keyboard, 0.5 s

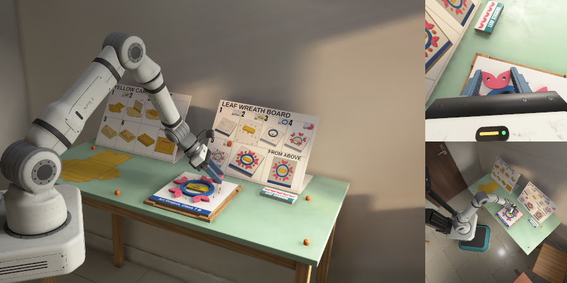R 49 637 1358, 69 72 -6, -9 1 -100, 54. Camera 1488, 1 35 94, 100 -4 0

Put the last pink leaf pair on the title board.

> d10 f13 s17 e2 x9
